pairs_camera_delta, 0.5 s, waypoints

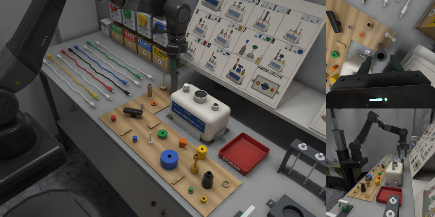R 47 -165 1097, -1 76 65, 27 -62 74, 56. Base. Camera 1510, 1 -76 -65

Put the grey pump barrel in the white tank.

position x=+0 y=+14 z=+12 | base forward=+0 left=+0 turn_left=+0.0
